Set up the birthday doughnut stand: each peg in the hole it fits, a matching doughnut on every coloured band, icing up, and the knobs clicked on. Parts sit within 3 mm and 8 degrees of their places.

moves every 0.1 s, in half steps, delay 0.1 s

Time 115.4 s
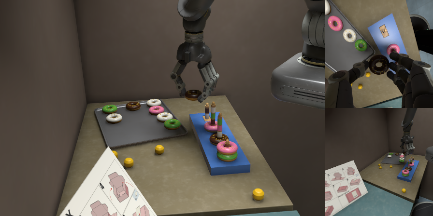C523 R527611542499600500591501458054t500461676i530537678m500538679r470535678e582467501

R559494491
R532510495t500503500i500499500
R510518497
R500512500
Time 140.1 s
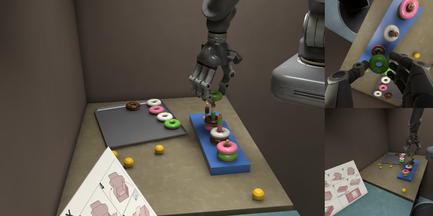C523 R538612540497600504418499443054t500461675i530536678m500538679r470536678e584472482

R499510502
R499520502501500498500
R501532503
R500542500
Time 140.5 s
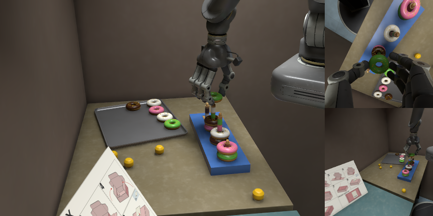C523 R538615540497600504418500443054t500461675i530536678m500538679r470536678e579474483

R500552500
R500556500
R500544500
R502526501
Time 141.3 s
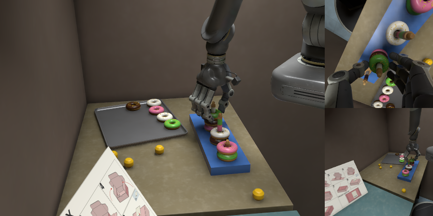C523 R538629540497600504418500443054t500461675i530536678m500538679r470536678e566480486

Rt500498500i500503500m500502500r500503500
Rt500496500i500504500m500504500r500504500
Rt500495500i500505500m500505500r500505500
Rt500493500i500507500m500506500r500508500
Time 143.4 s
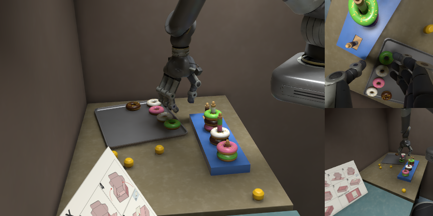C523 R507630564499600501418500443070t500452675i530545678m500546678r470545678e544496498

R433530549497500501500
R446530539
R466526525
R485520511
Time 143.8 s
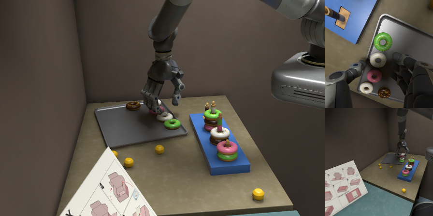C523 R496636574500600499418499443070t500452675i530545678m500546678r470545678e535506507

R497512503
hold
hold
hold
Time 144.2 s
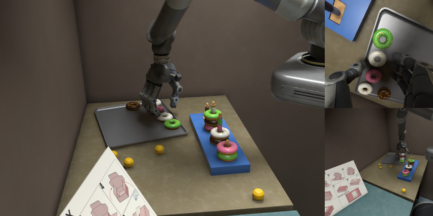C523 R495638574499600500418499443070t500452675i530545678m500546678r470545678e534507507

hold
R500506500501500498500
R500514500
R500524500
R501530503
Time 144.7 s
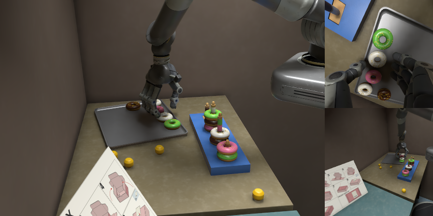C523 R495639574500600500418500442070t500452675i530545678m500546678r470545678e533508507

R502526501
R501516498
R495508496
R488502491
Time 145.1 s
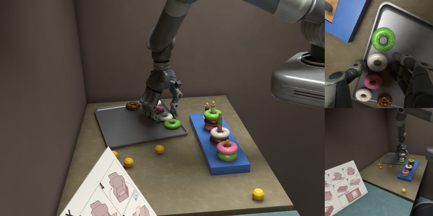C523 R495645574500600500418500442070t500452675i530545678m500546678r470545678e531512508

R483500489
R481498488
R484500487
R487500489
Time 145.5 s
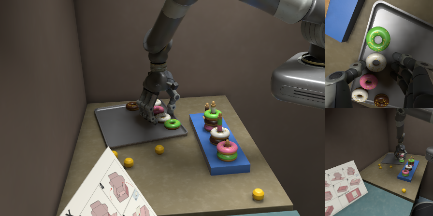C523 R491645571500600500418500443070t500452675i530545678m500546678r470545678e531513506

R495506496
R505512504
R506512507
R503508503
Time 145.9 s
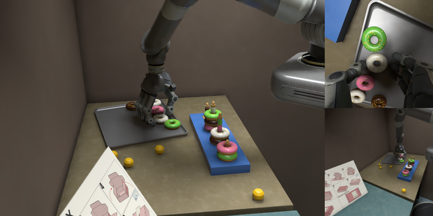C523 R491646571500600500418500442070t500452675i530545678m500546678r470545678e531514506

hold
hold
Rt500504500i500496500m500496500r500496500
Rt500505500i500495500m500495500r500495500
Rr500495500
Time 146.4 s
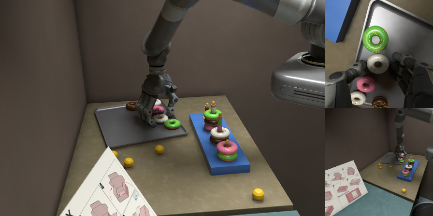C523 R491647571500600500418500443067t500454675i530544678m500544678r470543678e530514507

Rt500505500i500495500m500495500r500495500
Rt500505500i500495500m500495500r500495500
hold
Rt500502500i500499500m500499500r500499500
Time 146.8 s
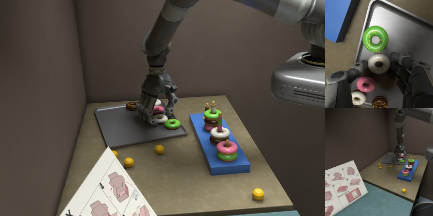C523 R491647571500600500418500443058t500458676i530538678m500539678r470538678e530514507

Rt500502500
Rt500504500i500499500m500497500r500499500
hold
hold
Ri500499500m500496500r500498500
Ri500499500
Rm500495500
Rt500503500i500499500
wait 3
R500490500t500504499i500499500r500499500
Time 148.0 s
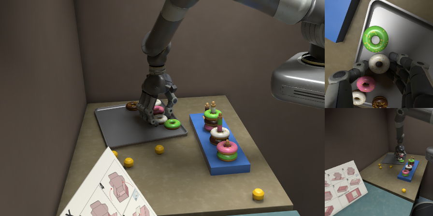C523 R491647571500600500418500443054t500461676i530535678m500539679r470535678e530514507

R504476500m500495499
R520456497500502500500
R541442495500506500500i500499500r500499500
R566440490500508500500
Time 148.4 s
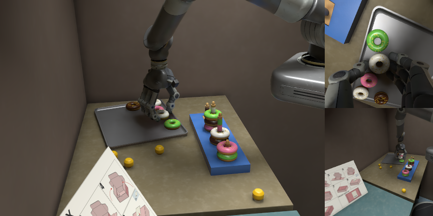C523 R495639570499600500417499444053t500462676i530535678m500538678r470534678e535507505

R587444487501510498500
R596450486501512498500
R598454487501512498500
R598458487499512497500
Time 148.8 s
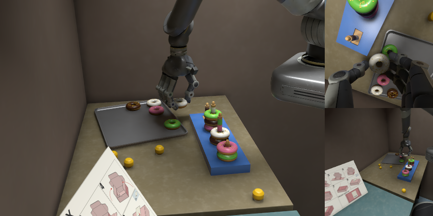C523 R516627567499600501413500451053t500462676i530534678m500538678r470534678e547492500

R598464487499510497500
R586474489501508498500
R568484490501508498500
R538502496
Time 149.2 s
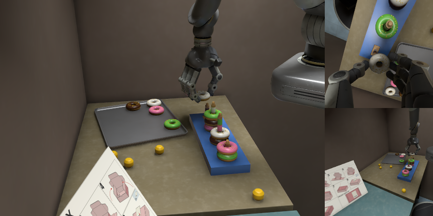C523 R534621564499600501409499458053t500462676i530534678m500538678r470533678e558482498

R515516500
R504514501
hold
hold
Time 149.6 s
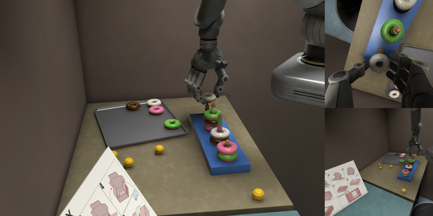C523 R536623564500600501409500458053t500462676i530534678m500538678r470533678e557483498

R499510502
R499520502497498501500
R501532503
R502544501
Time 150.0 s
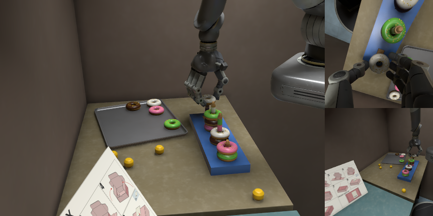C523 R536626564500600500410499457053t500462676i530534678m500538678r470533678e555484500

R500554500
R500556500
R500544500
R500528500
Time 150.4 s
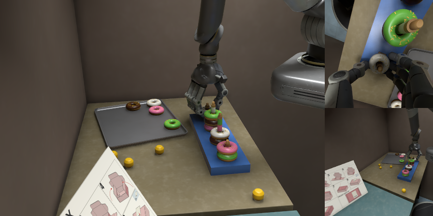C523 R536639564500600499410500457053t500462676i530534678m500538678r470533678e546492505

R500514500
R500508500t500502500
Rt500501500m500499500
Rt500499500i500501500m500501500r500501500
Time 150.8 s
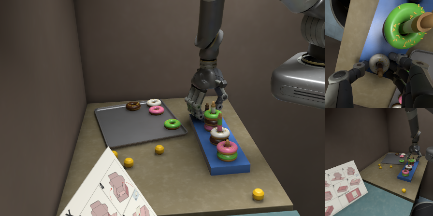C523 R536641564500600499410499457053t500462676i530534678m500538678r470533678e544493506

Rt500498500i500503500m500503500r500503500
Rt500496500i500504500m500504500r500504500
Rt500495500i500505500m500505500r500505500
Rt500492500i500509500m500507500r500510500
Ri500508500m500504500
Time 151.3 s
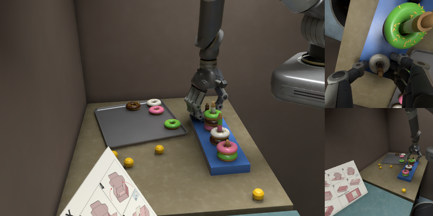C523 R536641564499600499410499457061t500458676i530538678m500542678r470538678e544493506

hold
hold
hold
hold
R500488500
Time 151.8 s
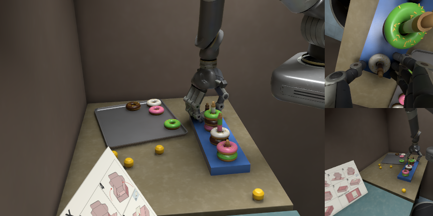C523 R536641564499600499410499457069t500453676i530545678m500545678r470545678e544493506

R497476501
R484468509
R465466518500498500500
R440474532500496500500
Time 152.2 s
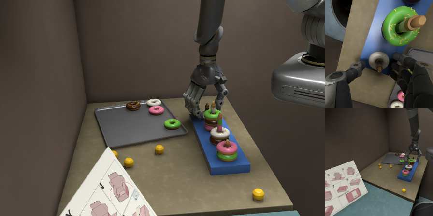C523 R534636566499600500410499457069t500453676i530545678m500545678r470545678e547490505

R419484543500492500500
R407492550501492498500
R406494549502492501500
R407498550502492501500
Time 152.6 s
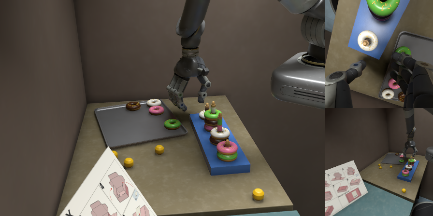C523 R516633575500600500412500452069t500453676i530545678m500545678r470545678e540498508

R407500551499492502500
R405502551499490502500
R406502549501490503500
R407502550501492503500
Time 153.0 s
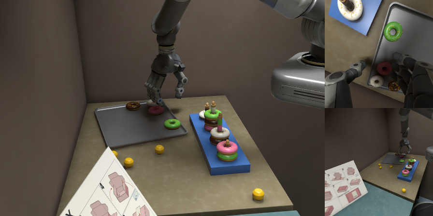C523 R498633585500600500415500447069t500453676i530545678m500545678r470545678e534505515

R407502550499492502500
R407504550499492502500
R410506549501492503500
R422510540501494503500
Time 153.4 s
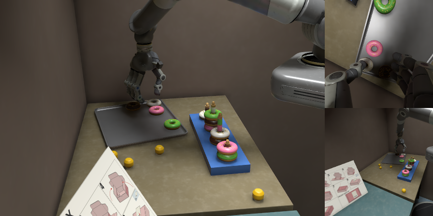C523 R477633597501600500419500442069t500453676i530545678m500545678r470545678e528518526

R438514532501496503500
R465518518
R487520506
R496512500
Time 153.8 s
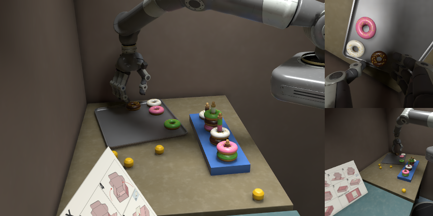C523 R464636604501600500421501439069t500453676i530545678m500545678r470545678e525530536

hold
hold
hold
R500508500500498500500
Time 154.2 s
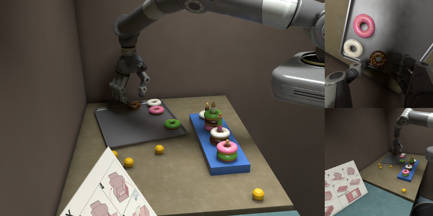C523 R463638604500600500421500439069t500453676i530545678m500545678r470545678e525531536

R499518502
R501532503
R501538503
R500532500
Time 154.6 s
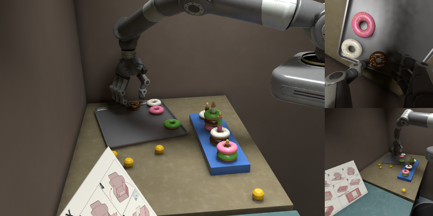C523 R464643604500600500421500438069t500453676i530545678m500545678r470545678e524535538

R500522500
R500510500
R500506500
hold
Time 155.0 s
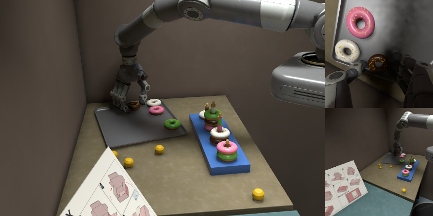C523 R463647604500600500421500438069t500453676i530545678m500545678r470545678e524537538

hold
Rt500504500i500496500m500496500r500496500
Rt500505500i500495500m500495500r500495500
Rt500505500m500495500
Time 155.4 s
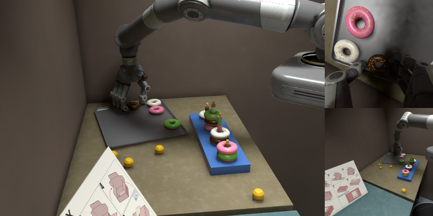C523 R463647604500600500421500438067t500454676i530544678m500544678r470544678e524537538

Rt500505500i500495500m500495500r500495500
Rt500505500i500495500m500495500r500495500
Rt500501500i500500501m500499500r500499500
Rt500503500i500501500m500498500
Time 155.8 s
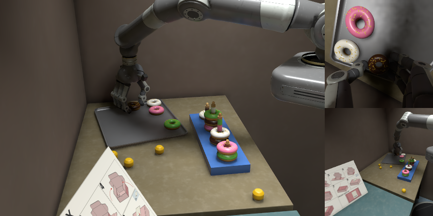C523 R463647604500600500421500438059t500458676i530539678m500541679r470539678e524537538

Ri500501500r500501500
Rt500504499i500498499m500496499r500499499
hold
Rr500498500
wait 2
R500488500m500496499
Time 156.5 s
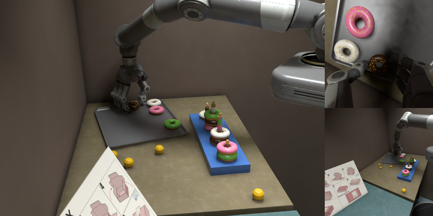C523 R463648604500600500421500438057t500459675i530537677m500540678r470537678e524537538

R503474499
R519460490
R538454479500502500500
R563454467498506499500
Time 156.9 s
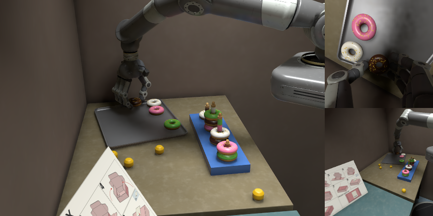C523 R468640602499600500421500439057t500460675i530537677m500540678r470537678e525528533

R580458456498508499500
R590464451500508500500
R593468450501508498500
R593472450499508497500
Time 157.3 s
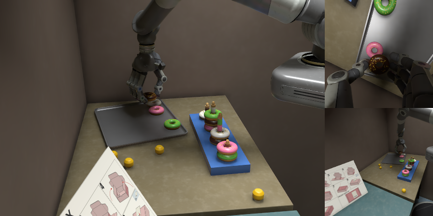C523 R486632592499600500417499444056t500460675i530537677m500540678r470537678e531511519

R593474450499510497500
R595476449499510497500
R593476449499508497500
R593474450499508497500
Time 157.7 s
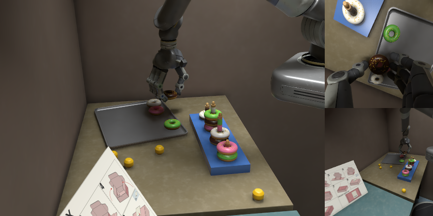C523 R507626580499600500414499450056t500460675i530537677m500539678r470537678e541497509

R593476450499508497500
R593478449498510499500
R591480450498510499500
R581488459499506497500
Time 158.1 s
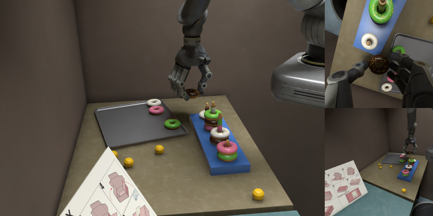C523 R527621568498600499410498456056t500460675i530537677m500539678r470537678e554485502

R564496467499504497500
R536508480
R514518492501500498500
hold
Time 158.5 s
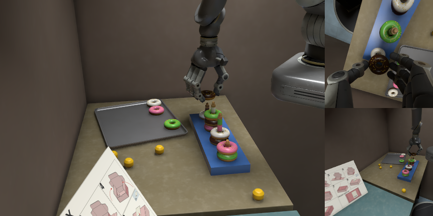C523 R536622563498600499410498457056t500460675i530537677m500539678r470537678e559481500

R500504500
R500500500
hold
hold
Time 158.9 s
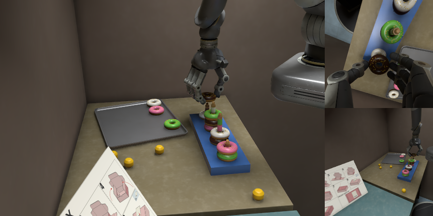C523 R536623564499600499410499457056t500460675i530537677m500539678r470537678e557482500

hold
R501510498
R501524498
R500538500501500498500
